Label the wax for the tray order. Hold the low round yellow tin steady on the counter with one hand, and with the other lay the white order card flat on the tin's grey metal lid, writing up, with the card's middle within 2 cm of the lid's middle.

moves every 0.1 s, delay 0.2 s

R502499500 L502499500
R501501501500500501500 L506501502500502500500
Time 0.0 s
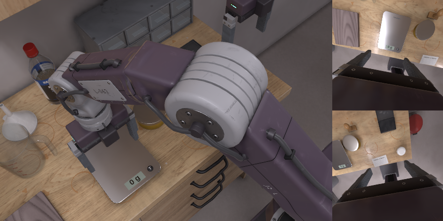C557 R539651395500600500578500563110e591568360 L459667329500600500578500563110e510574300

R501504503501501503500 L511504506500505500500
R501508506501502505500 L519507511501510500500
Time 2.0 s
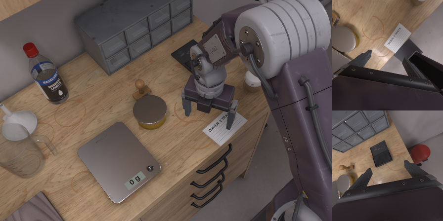C557 R539691429464583544586512549110e587581375 L520695366503600504589499454107e533578326

R501522511512501501500 L526529515502518499500
R501519509510501500500 L519533511502516499500
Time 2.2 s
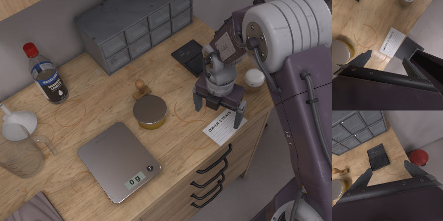C557 R539697432464578551587508549110e583586377 L527701370503600504581500442107e536582330

R500516507509500500500 L512537507501513499500
R500511505507500500500 L507534503501508500500
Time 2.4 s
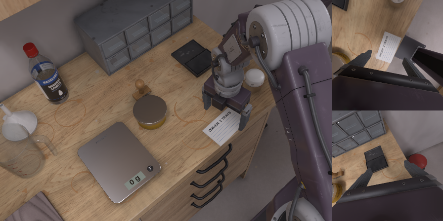C557 R540701434465574557587504549110e581591379 L531708373504600504574500432107e538587335

R500507503505500500500 L503527501
R500503501503500500500 L500516499
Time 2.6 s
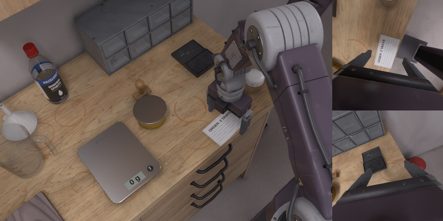C557 R539704436465571561587501549110e579595380 L533715374505600504569499427107e538593338

R501500499502500500500 L500506498
L500500499
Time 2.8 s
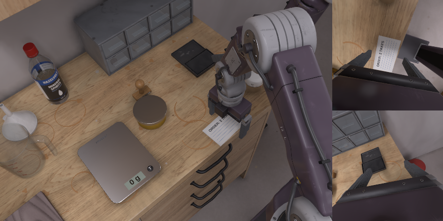C557 R539705436465570562587500549110e578597380 L533719374505600504568500427107e538596340

hold
hold
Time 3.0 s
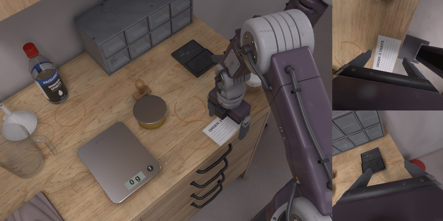C557 R540705436465569563587500549110e578597380 L533720374505600505569500427107e538596340

hold
hold
R500499498
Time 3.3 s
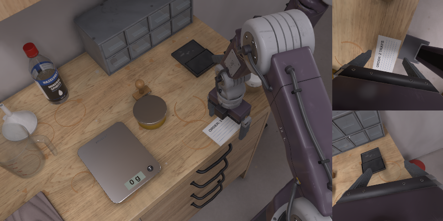C557 R540705436465569563587500549110e578597380 L533720374505600505569500427107e538596340

hold
hold
hold
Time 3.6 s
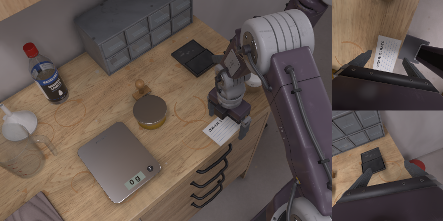C557 R539705436465569563587500549110e578597380 L533720374505600505569500427107e538596340

L500500498
L499502498
L499504498500500499500
L500505498
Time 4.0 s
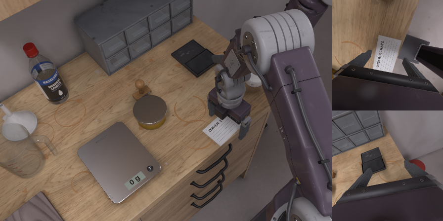C557 R539705436465569563587500549110e578597380 L533720374505600505569500427107e537596340

L500505499
L500505499
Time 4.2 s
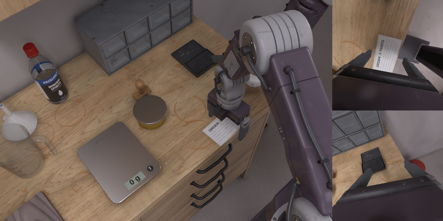C557 R539705436465569563587500549110e578597380 L533721373506600505569499427107e537597340

L500505499
L501506499500500500477
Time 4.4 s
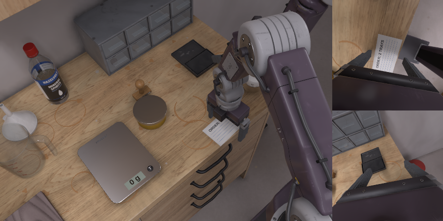C557 R539705436465569563587500549110e578597380 L532722373506600505569499427107e537598340

L500499499
hold
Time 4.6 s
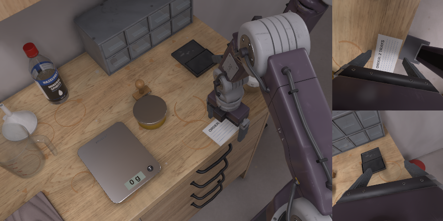C557 R540705436465569563587500549110e578597380 L532722373505600506569501427107e537598341

hold
hold
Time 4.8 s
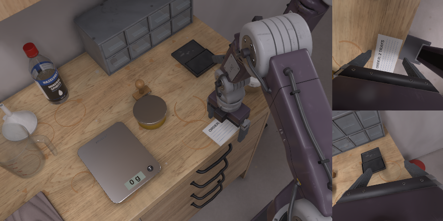C557 R540705436465569563587500549110e578597380 L532722373505600505569501427087e537598341

hold
hold
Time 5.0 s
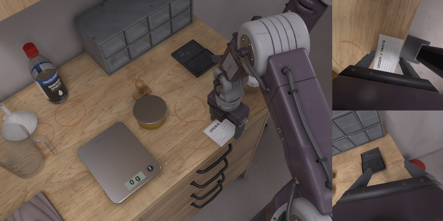C557 R539705436465569563587500549110e578597380 L532722374505600505569500427084e537598340

L501499499500500500495
hold
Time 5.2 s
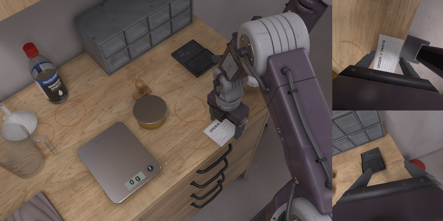C557 R539705436465569563587500549110e578597380 L532722373505600505569500427084e537598341

hold
hold
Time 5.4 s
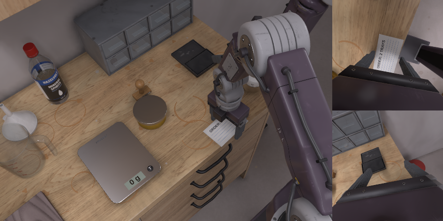C557 R539705436465569563587500549110e578597380 L532722373505600505569500427084e537598341

hold
hold
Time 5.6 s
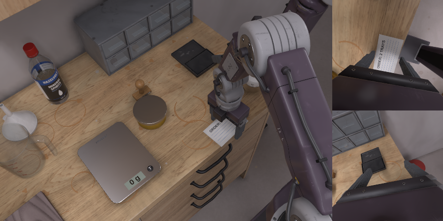C557 R539705436465569563587500549110e578597380 L532722373505600505569500427079e537598341

L500499499500500500496
hold
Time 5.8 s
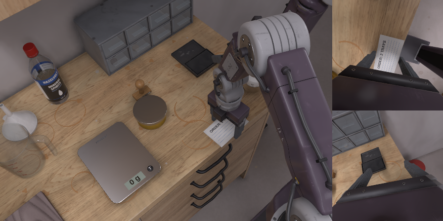C557 R539705436465569563587500549110e578597380 L532722373505600505569500427079e537598341

hold
hold
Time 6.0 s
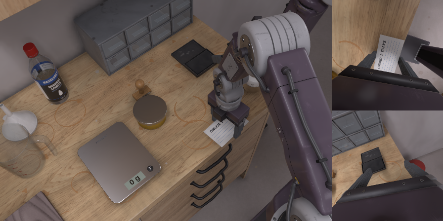C557 R539705436465569563587500549110e578597380 L532722373505600505569500427076e537598340

L501491499
L501480499500499500500
L500469499500498500500
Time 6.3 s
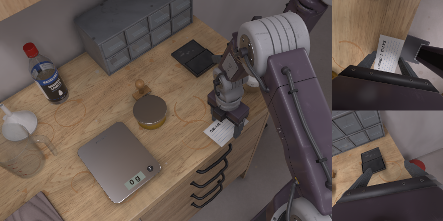C557 R539705436465569563587500549110e578597380 L532721373505600505569500427076e537597340

L497463499500496500500
L487461501500495500500
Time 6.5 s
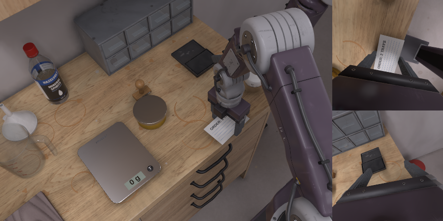C557 R539705436465569563587500549110e578597380 L532715374505600505570500428076e537592338

L476465503500494500500
L463477506500494500500
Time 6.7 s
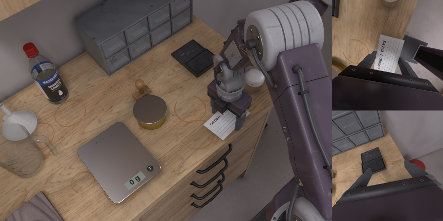C557 R540705436465569563587500549110e578597380 L530707374505600506572500431076e537587334

R499500498 L455490507500493500500
R493501490501498501500 L452498508499493500500
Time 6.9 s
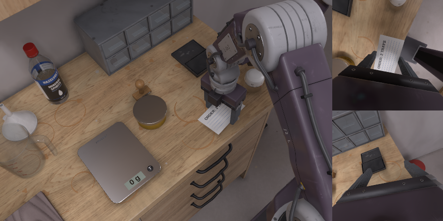C557 R540705436465569563587500549110e578597380 L523701375505600506575500434076e534585332

R485502480501495501500 L451501508500494500500
R477503469502492502500 L451501508500494501500
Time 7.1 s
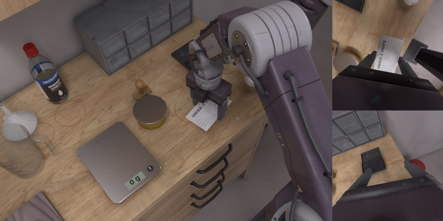C557 R538705435464569563587500550110e577597379 L513701377505600506579499438076e528588332

R470504460503490503500 L452501507500494501500
R467506455503489503500 L452501508500494501500
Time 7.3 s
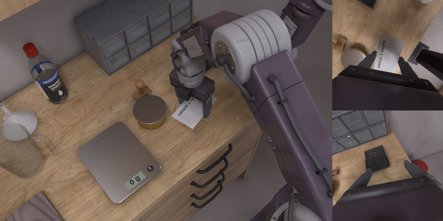C557 R533706429460568562584500554110e574598376 L503701380505600506581499441076e523592332

R465506454503488503500 L452501508501494501500
R464506454503488504500 L458501507501494501500
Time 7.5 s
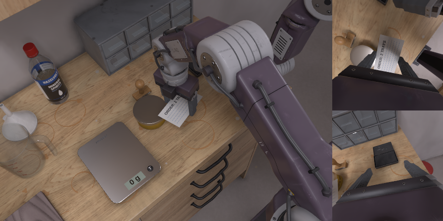C557 R526707420454565560579501561110e569600371 L493701381505600505583499445076e518598332

R465506454503488504500 L465501506501495501500
R466506453502488504500 L475502505500496501500
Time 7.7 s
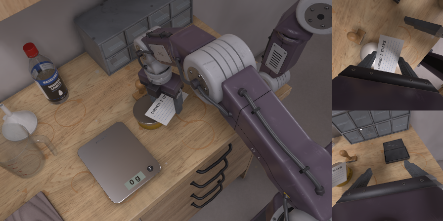C557 R518709410447563557574501567110e565603366 L483701383505600506586499449076e514605332

R466505453502487504500 L483503503
R466506453503487503500 L491503501501499501500
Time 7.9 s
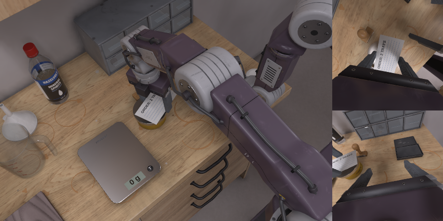C557 R511710401441560554568501573110e561606360 L477702384505600506587499451076e511612332

R464506455503488503500 L497501501501499501500
R461508461502488504500 L500500501
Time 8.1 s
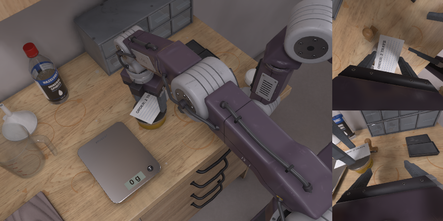C557 R503712391435558549561501579110e559609354 L475703385504600506588499452076e510616332

R458509471502488504500
R461510489502491502500 L501501500
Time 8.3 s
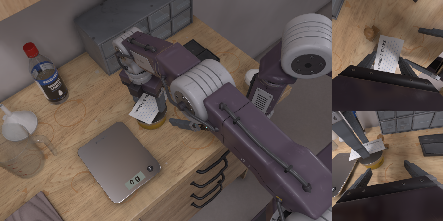C557 R495713383430555545554500584110e557614349 L474703385504600506588500453076e510617332

R466509505501495501500
R475507511500497501500 L501501500
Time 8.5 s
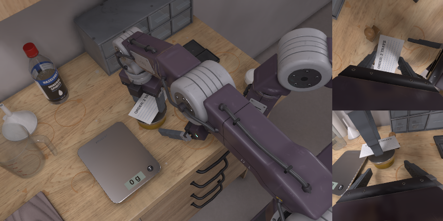C557 R486716379426553541549500587110e556619348 L474703385504600507588500453076e510617333

R483505510 L501500500
R489502508 L501500499
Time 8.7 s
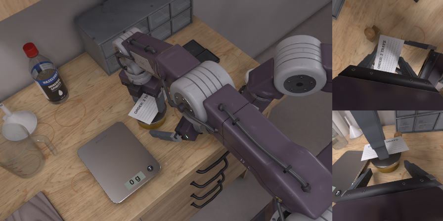C557 R479718382425553540547500588110e556623349 L474704385504600507588500453076e510618333

R493501505500500500497
R497500503 L501500499
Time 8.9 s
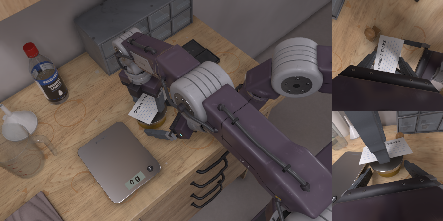C557 R477719383425553540546500589110e556626350 L474704385504600506588500452076e509618333

R501500501500500500497 L501501499
R502499501 L500506500500499500500
